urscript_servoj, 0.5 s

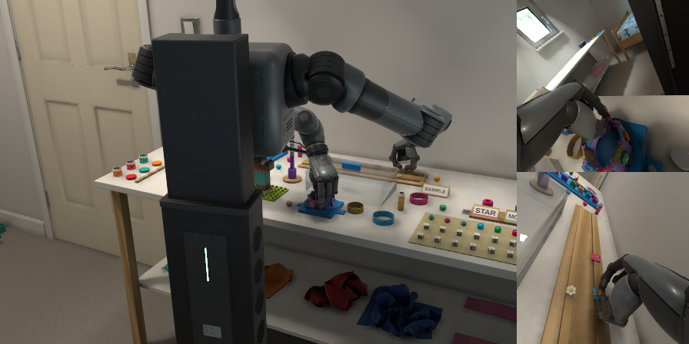R joints 26 55 -26 72 91 -59 -56, 597 -390 20, 1 0 -100, 62 79 1, 2, tips 17 31 108, 25 56 109, 6 45 63, -14 43 57. L joints 73 13 -92 100 109 -47 -63, 240 -186 39, -11 -8 -99, 83 55 -13, 0, tips 17 -36 123, 24 -56 125, 6 -45 63, -14 -43 56. Torso joints 652. Base. Camera -1179 -463 725, 88 29 -38, 30 -95 -3
servoj([0.4469, 0.9671, -0.4496, 1.2643, 1.5922, -1.0275, -0.9709]) # right
rq_move(249) # right
set_thumb([0.017, 0.031, 0.108]) # right
set_index([0.025, 0.056, 0.109]) # right
set_middle([0.006, 0.045, 0.063]) # right
set_ring([-0.014, 0.043, 0.057]) # right
servoj([1.2700, 0.2314, -1.6066, 1.7399, 1.9066, -0.8182, -1.1021]) # left
rq_move(255) # left
set_thumb([0.017, -0.036, 0.123]) # left
set_index([0.024, -0.056, 0.125]) # left
set_middle([0.006, -0.045, 0.063]) # left
set_ring([-0.014, -0.043, 0.056]) # left
set_torso([0.652])
set_base([0.000, 0.000, 0.0000])

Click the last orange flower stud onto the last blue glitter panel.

servoj([0.4476, 0.9610, -0.4512, 1.2551, 1.5913, -1.0309, -0.9770]) # right
rq_move(255) # right
set_thumb([0.019, 0.045, 0.102]) # right
set_index([0.024, 0.042, 0.101]) # right
set_ring([-0.013, 0.042, 0.057]) # right
servoj([1.2700, 0.2296, -1.6047, 1.7367, 1.9091, -0.8211, -1.1029]) # left
set_thumb([0.020, -0.047, 0.120]) # left
set_index([0.023, -0.047, 0.121]) # left
set_ring([-0.013, -0.043, 0.056]) # left
set_torso([0.651])
set_base([0.000, 0.000, -0.0002])
